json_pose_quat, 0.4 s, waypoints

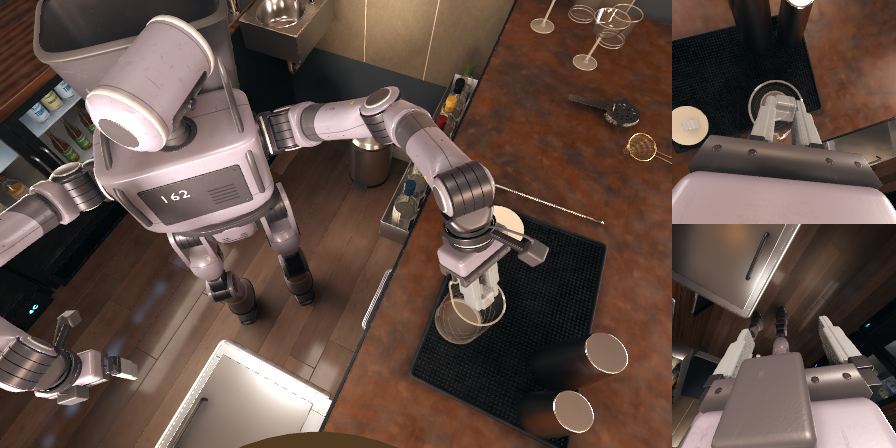R 477 -251 1138, 0 0 -100, 0 -100 0, 94. L 594 434 1317, 46 16 -88, 33 -94 0, 26. Camera 714 173 1924, -46 12 -88, 32 95 -4
{"right": {"position": [0.477, -0.251, 1.138], "rotation": [0.000, -1.000, 0.000, 0.000], "gripper": 0.094}, "left": {"position": [0.594, 0.434, 1.317], "rotation": [0.039, -0.955, -0.163, -0.246], "gripper": 0.026}}

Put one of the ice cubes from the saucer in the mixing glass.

{"left": {"position": [0.592, 0.443, 1.266], "rotation": [0.030, -0.964, -0.165, -0.204], "gripper": 0.017}}
